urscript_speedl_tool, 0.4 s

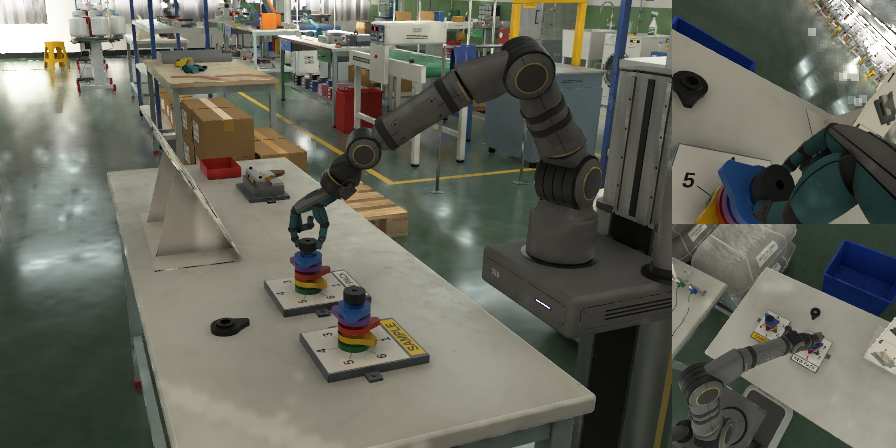R -52 470 1257, 1 100 -2, -96 1 27, 18, tips 14 19 104, 12 60 106, 6 37 53. Base. Camera 585, 0 32 95, 100 0 0

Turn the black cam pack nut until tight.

speedl(in_tool([0.002, 0.001, -0.004, -0.02, 0.01, 1.98]), a=5)
rq_move(247)
set_thumb([0.000, 0.000, 0.000])
set_index([0.000, 0.000, 0.000])
set_middle([0.000, 0.000, 0.000])
set_base([0.000, 0.000, 0.000])
